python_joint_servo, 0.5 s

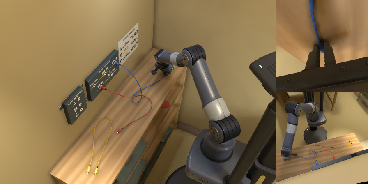R joints 36 61 60 -26 50 76, 521 -423 15, -4 -39 -92, 99 -11 1, 12. Torso joints 479. Base. Camera 75 841 1235, 32 -61 -73, -89 -46 0
arm.servo_j([0.622, 1.061, 1.045, -0.456, 0.879, 1.328])
arm.gripper.move(0.012)
torso.move(0.479)
base.move(0.000, 0.000, 0.000)

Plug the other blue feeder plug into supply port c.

arm.servo_j([0.553, 0.898, 1.218, -0.451, 0.848, 1.270])
arm.gripper.move(0.000)
